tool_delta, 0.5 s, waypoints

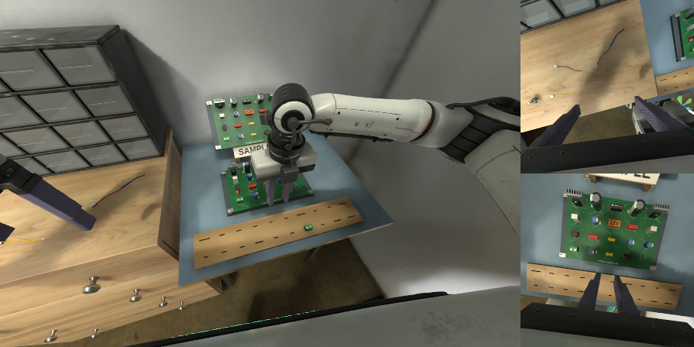R 47 399 260, 0 100 1, 96 0 26, 31. L -383 294 131, 0 100 0, 99 0 14, 128. Base. Head -8 49. Camera 1330, 0 75 66, 100 0 0

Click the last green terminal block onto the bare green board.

R426565528500499499500 L499499500499500500500 B500500500 E500498
